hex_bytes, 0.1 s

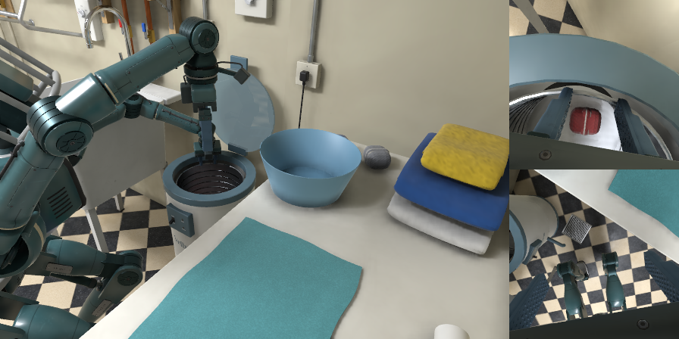R -104 354 703, 0 100 0, 18 0 -98, 110. L -194 810 1323, -7 92 38, 97 -2 22, 49. Camera 1433, 1 54 84, 100 -2 0

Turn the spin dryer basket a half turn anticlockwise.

80080080080080080000080078E80085C7FA7288C8
